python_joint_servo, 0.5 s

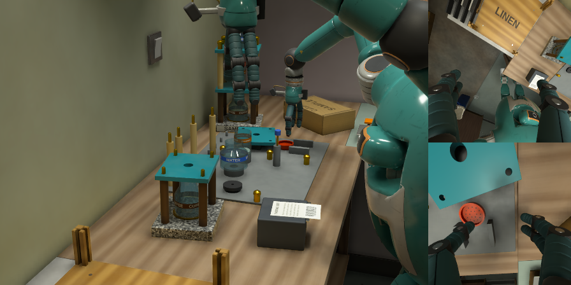R joints 79 129 -120 81 -50 53 -111, 116 -739 65, 0 0 -100, -50 -86 0, 80, tips 0 -53 146, 12 44 147, -12 46 147. L joints 138 56 -85 62 -60 115 -48, 492 187 468, 0 0 -100, 0 -100 0, 126, tips 0 75 145, 12 -74 147, -12 -74 147. Torso joints 462. Base. Camera 671 1088 703, -14 -93 -34, -99 16 -1
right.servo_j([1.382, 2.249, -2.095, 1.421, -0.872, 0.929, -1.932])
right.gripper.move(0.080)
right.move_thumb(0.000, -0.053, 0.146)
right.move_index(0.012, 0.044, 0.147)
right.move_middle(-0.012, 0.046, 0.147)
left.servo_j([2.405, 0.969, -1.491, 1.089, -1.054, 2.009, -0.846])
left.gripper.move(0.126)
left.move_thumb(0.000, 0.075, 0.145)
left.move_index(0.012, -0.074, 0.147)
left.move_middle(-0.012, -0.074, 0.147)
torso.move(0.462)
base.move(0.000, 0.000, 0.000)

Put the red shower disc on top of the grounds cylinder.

right.servo_j([1.342, 2.270, -1.999, 1.564, -0.967, 0.902, -1.879])
right.gripper.move(0.064)
right.move_thumb(0.000, -0.046, 0.146)
right.move_index(0.012, 0.037, 0.147)
right.move_middle(-0.012, 0.037, 0.147)
